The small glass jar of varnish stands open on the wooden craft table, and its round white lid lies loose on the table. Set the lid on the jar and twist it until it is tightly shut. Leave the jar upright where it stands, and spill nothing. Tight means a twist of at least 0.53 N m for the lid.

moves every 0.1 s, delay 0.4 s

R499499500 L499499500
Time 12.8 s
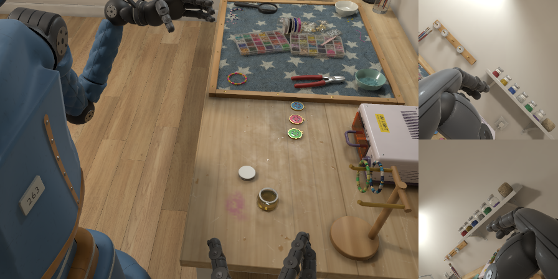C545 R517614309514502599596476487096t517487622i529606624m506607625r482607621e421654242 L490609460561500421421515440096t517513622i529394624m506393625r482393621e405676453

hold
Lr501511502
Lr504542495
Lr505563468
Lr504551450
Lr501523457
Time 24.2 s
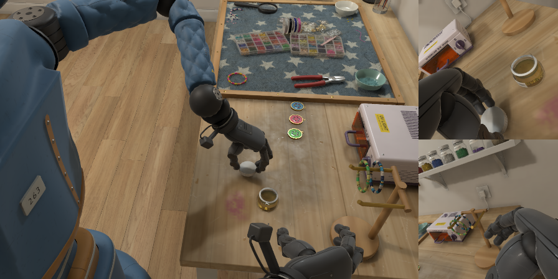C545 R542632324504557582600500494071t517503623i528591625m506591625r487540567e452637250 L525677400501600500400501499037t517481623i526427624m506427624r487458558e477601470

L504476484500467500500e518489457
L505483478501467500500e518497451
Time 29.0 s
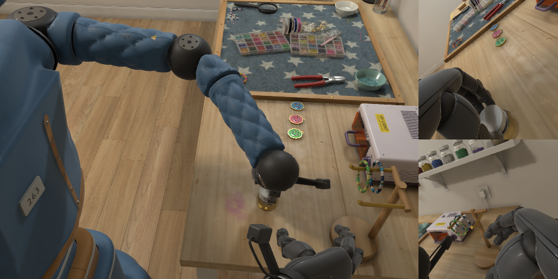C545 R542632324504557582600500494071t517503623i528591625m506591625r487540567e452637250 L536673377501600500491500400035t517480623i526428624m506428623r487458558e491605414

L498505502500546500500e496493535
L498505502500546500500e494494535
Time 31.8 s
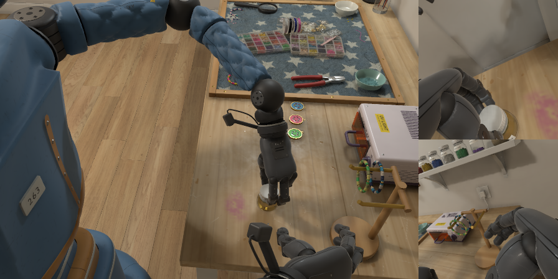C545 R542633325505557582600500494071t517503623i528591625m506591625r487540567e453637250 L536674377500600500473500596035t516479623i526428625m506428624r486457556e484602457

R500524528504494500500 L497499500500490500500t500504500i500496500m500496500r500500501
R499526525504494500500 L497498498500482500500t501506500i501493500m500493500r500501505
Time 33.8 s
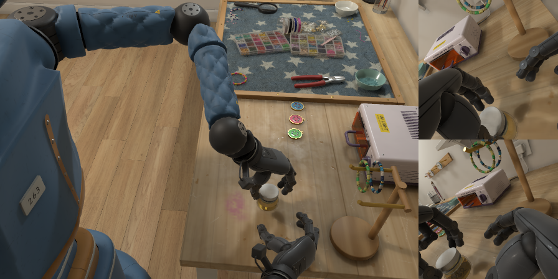C545 R540676356480542588598500522071t517503623i528591625m506591625r487540567e454656279 L536673377500600499406500467050t517486623i527420625m506420625r487460566e489604442

Lt500496500i500504500m500504500
Lt500495500i500505500m500505500
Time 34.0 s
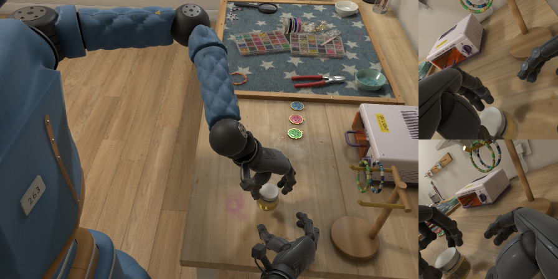C545 R540676356480542588598500522071t517503623i528591625m506591625r487540567e454656279 L536673377500600500406500466050t517486623i527420625m506420625r487460566e489604441

Lt500495500i500505500m500505500
Lt500501500i499506500m500505500
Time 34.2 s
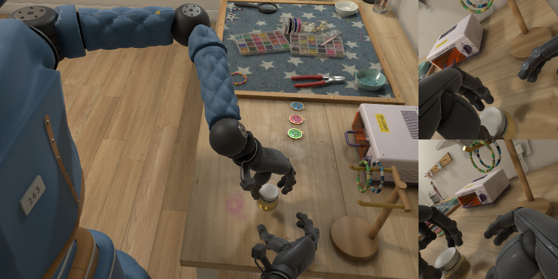C545 R540676356480542588598500522071t517503623i528591625m506591625r487540567e454656279 L536673377500600500406500466050t517486623i527420625m506420625r487460566e489604441

Li499506500m500505500
Li499506500m500500499
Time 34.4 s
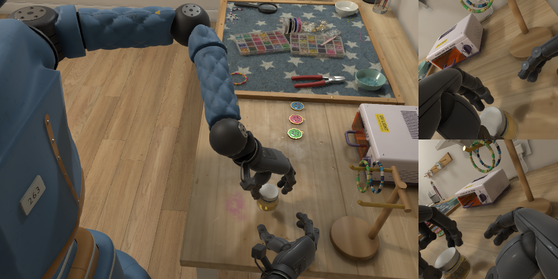C545 R540676356480542588598500522071t517503623i528591625m506591625r487540567e454656279 L536673377500600500406500466049t517486623i527420625m506421625r487460566e489604441

Lt501491499i500503499m500502499
Lt502477496i499507498m500508498r500500498
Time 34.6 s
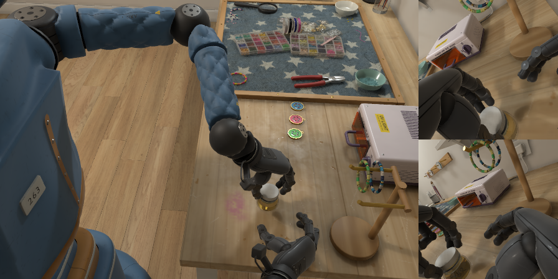C545 R540676356480542588598500522071t517503623i528591625m506591625r487540567e454656279 L536673377500600500406500466042t517483623i526424625m506424625r487460566e489604441

Lt502469492i499512496m500513496r500500497
Lt502473493
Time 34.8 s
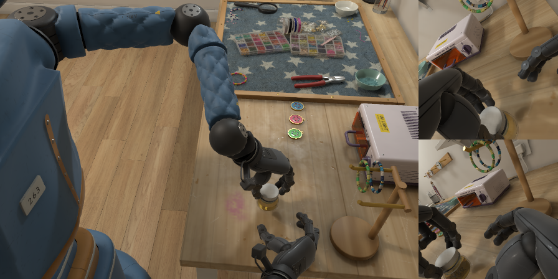C545 R540676355480542588598500522071t517503623i528591625m506591625r487540567e454656279 L536673377500600500406500466041t517484623i526427625m506427625r487460566e489604441

Lt502477495i499513497m500513496r500500497
Lt502478495m500512496r500500497
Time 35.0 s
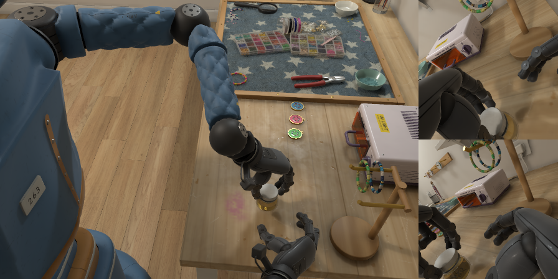C545 R540676355480542588598500522071t517503623i528591625m506591625r487540567e454656279 L536673377500600500406500466040t517484623i526429625m506427624r487460566e489604441

Li499512498m500512497r500500497
Lr500500497
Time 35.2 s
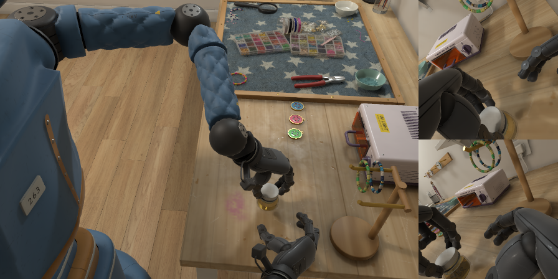C545 R540676355480542588598500522071t517503623i528591625m506591625r487540567e454656279 L536673377500600500406500466036t517480623i526428625m506427624r487460565e489604441

hold
Lr500499498
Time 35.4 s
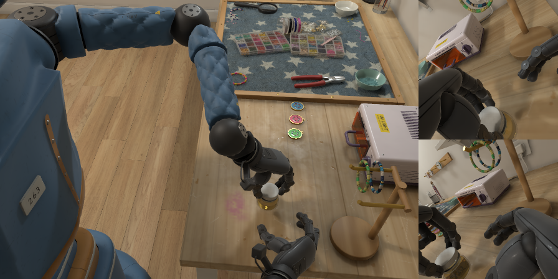C545 R540676356480542588598500522071t517503623i528591625m506591625r487540567e454656279 L536673377500600500406500466036t516480623i526429624m506428624r487460563e489604441

hold
hold
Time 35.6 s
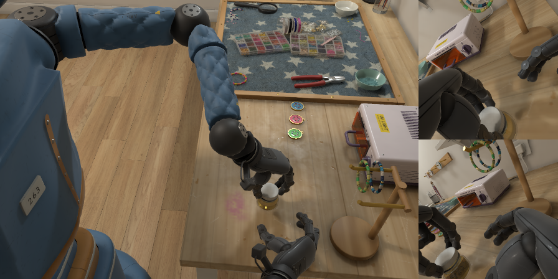C545 R540676355480542588598500522071t517503623i528591625m506591625r487540567e454656279 L536673377500600500406500466036t516481623i526429625m506428624r487460561e489604441

Lm500512496r500499499
hold
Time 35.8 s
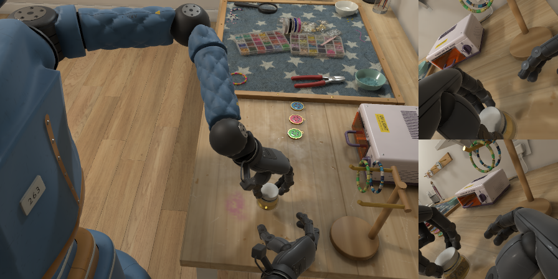C545 R540676355480542588598500522071t517503623i528591625m506591625r487540567e454656279 L536673377500600500406500466036t516481623i526429625m506428625r487460559e489604441

hold
Lt503477495r500499499
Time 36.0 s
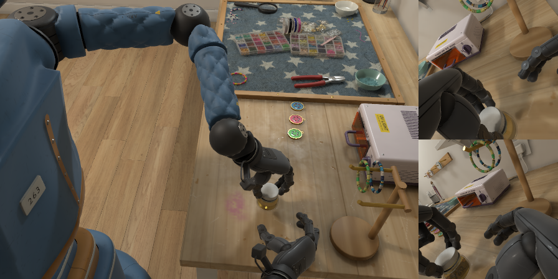C545 R540676355480542588598500522071t517503623i528591625m506591625r487540567e454656279 L536673377500600500406500466036t516481623i526429625m506428625r487459558e489604441

L499499500
L499503500500503500500
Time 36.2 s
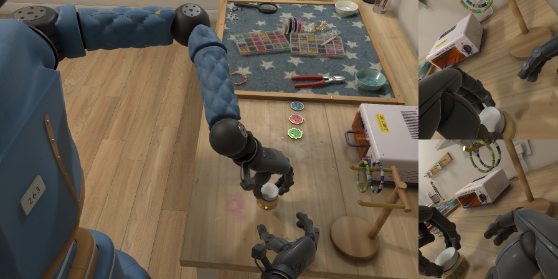C545 R540676355480542588598500522071t517503623i528591625m506591625r487540567e454656279 L536673377500600500406500466036t516481623i526429625m506428625r487459558e489604441

L498506500500507500500
L498506500500513500500t503476494i499512497m500512496
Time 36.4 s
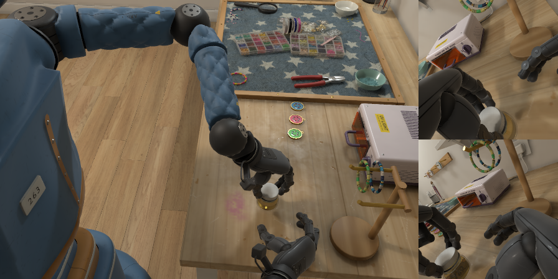C545 R540676356480542588598500522071t517503623i528591625m506591625r487540567e454656279 L536673377500600500406500466036t516481623i526429625m506428624r487458557e489604441

L497506500500520501500t503473492i499513496m500514495
L497505500500530501500t503469491i499515496m500515495e494497521
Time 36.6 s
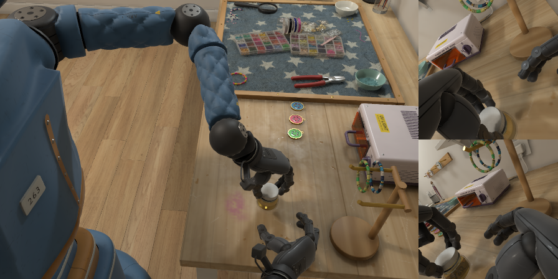C545 R540676356480542588598500522071t517503623i528591625m506591625r487540567e454656279 L536673377500600500406500466036t517481623i526429625m506428624r486457557e489604441

L497505500500538501500t503468491m500516495e492495525
L496505501500542501500e491496525
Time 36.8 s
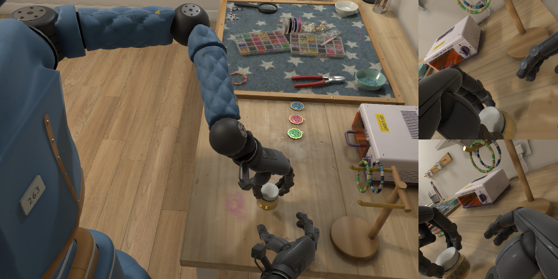C545 R540676356480542588598500522071t517503623i528591625m506591625r487540567e454656279 L536674377500600500404500470035t517481623i526429625m506428624r486457557e489604443

R499499501 L496505501500542500500m500515495e492496520
R498500506 L496505501500538500500e495491512
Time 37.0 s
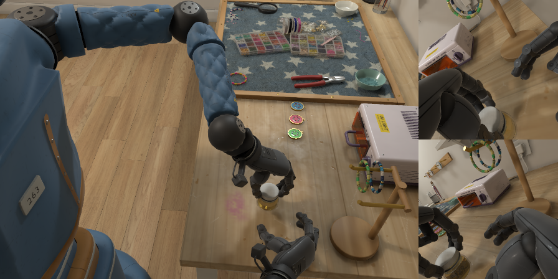C545 R540676356480542588598500522071t517503623i528591625m506591625r487540567e454656279 L536674377500600500401500484035t517480623i526430624m506428624r486457557e488604446

R497501512 L496505501500534501500e498489504
R496502515 L496506502500531501500e499492501
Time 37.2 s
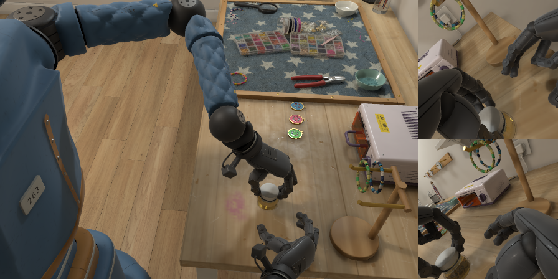C545 R540676356480542588598500522071t517503623i528591625m506591625r487540567e454656279 L536674377500600500401500511035t517481623i526430624m506429624r486457557e486602451

R496502515 L496505502500527500500t503466490i499517496m500517495
R495502514 L497505502500524500500
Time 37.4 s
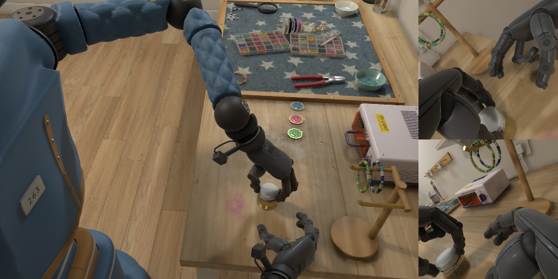C545 R540676356480542588598500522071t517503623i528591625m506591625r487540567e454656279 L536674377500600500409500541035t517480623i526430624m506429624r486457557e485600456

R496502513e503500506 L497505502501524501500e500521501
R496502517e503500508 L497505502501524501500e499532502
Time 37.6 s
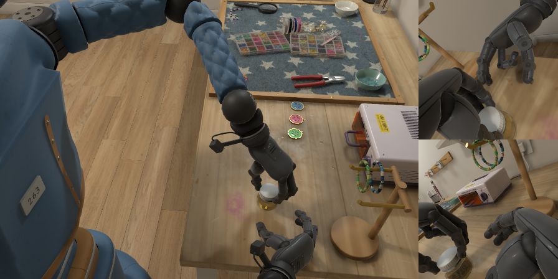C545 R540677358480543588598500522071t517503623i528591625m506591625r487540567e454657281 L535674377500600500422500563035t517480623i526430624m506429624r486457557e484597457

R495502521e503501512 L497505502500523501500
R494501522e502501513 L496505502500516500500
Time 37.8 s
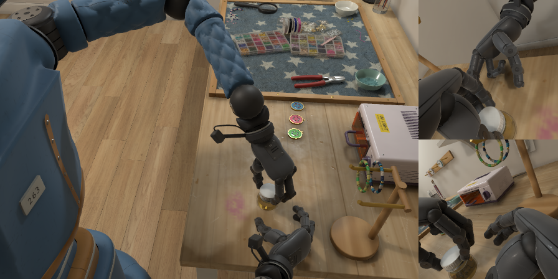C545 R539678362480542588598500522071t517503623i528591625m506591625r487540567e454657282 L535674377500600500437500577035t516480623i526430624m506428624r486457557e484596458

R494501518 L496505501500508500500
R495500514501500500500
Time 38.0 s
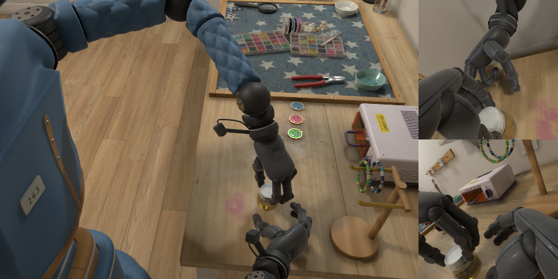C545 R538679364480542588598500522071t517503623i528591625m506591625r487540567e454657283 L535674377500600500451500587035t516480623i526430625m506428624r486457557e484599458

R496500511
R497499507
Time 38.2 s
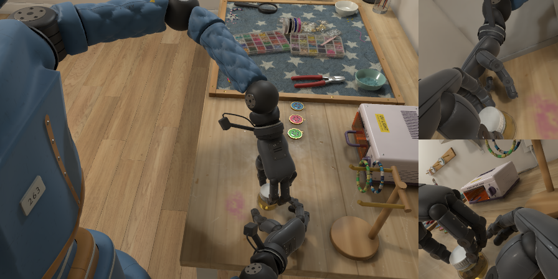C545 R538679369480542588598500522071t517503623i528591625m506591625r487540567e455658286 L535674377500600500466500594035t516480623i526430625m506428624r486457557e483604459

R498498503
hold
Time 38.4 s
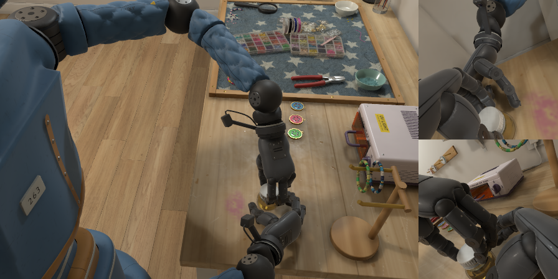C545 R537680373480542588598500522071t517503623i528591625m506591625r487540567e455658288 L535674377501600499472501596034t516480623i526430625m506428624r486457557e483606458

hold
hold
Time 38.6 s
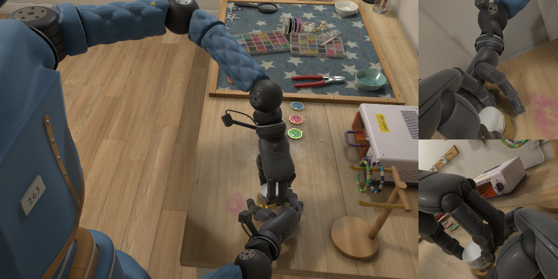C545 R536680376480542589598500522071t517503623i528591625m506591625r487540567e455658289 L535674377501600499472501596034t516480623i526430625m506428624r486457557e483606458

hold
hold
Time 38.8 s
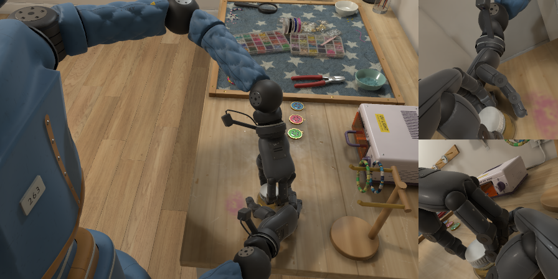C545 R536680377480542589598500522071t517503623i528591625m506591625r487540567e455659290 L535674377501600499472501596034t516480623i526430625m506428624r486457557e483606458

hold
Rt500505500i500498500m500497500
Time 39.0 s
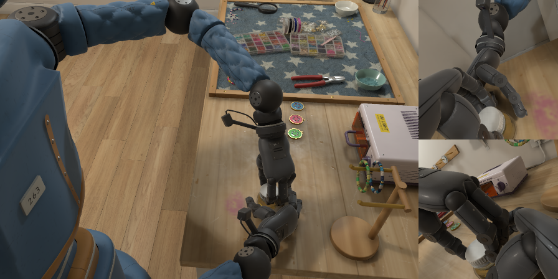C545 R536680377480542589598500522071t517503623i528591625m506591625r487540567e455659290 L535674377501600499472501596034t516480623i526430625m506428624r486457557e483606458

Rt500506500i500496500m500495500
Rt500506500m500495500
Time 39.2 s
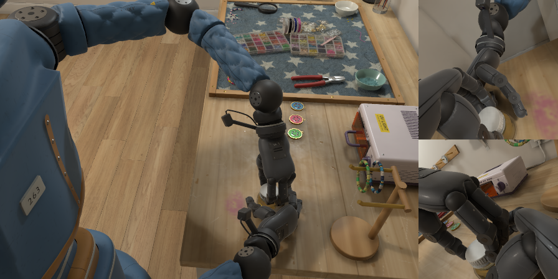C545 R536680377480542589598500522071t517503623i528591625m506591625r487540567e455659290 L535674377501600499472501596034t516480623i526430625m506428624r486457557e483606458

Rt500505500i500496500m500495500
Rt500505500i500496500m500495500
